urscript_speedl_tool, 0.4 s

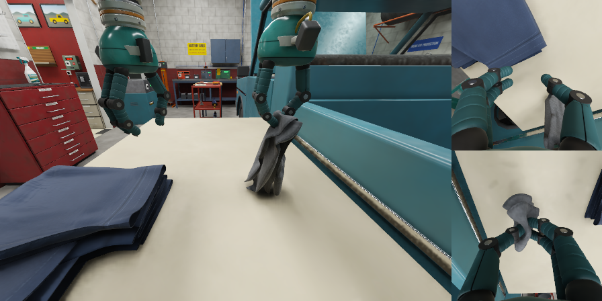R 96 76 301, 0 100 2, -100 0 -4, 0, tips 0 -10 146, 12 7 146, -12 7 147. L -156 87 307, 0 100 -1, 47 1 88, 46, tips 0 32 145, 12 -31 147, -12 -31 147. Base. Head 0 26. Camera 1070, 0 43 90, 100 0 0

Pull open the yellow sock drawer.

speedl(in_tool([0.009, -0.015, -0.105, 0.00, -0.13, 0.00]), a=5) # right
rq_move(255) # right
set_thumb([0.000, 0.000, 0.000]) # right
set_index([0.000, 0.000, 0.000]) # right
set_middle([0.000, 0.000, 0.000]) # right
speedl(in_tool([0.000, 0.000, 0.000, 0.00, 0.00, 0.00]), a=5) # left
rq_move(162) # left
set_thumb([0.000, 0.000, 0.000]) # left
set_index([0.000, 0.000, 0.000]) # left
set_middle([0.000, 0.000, 0.000]) # left
set_base([0.000, 0.000, 0.000])
set_head([0.00, 0.00])
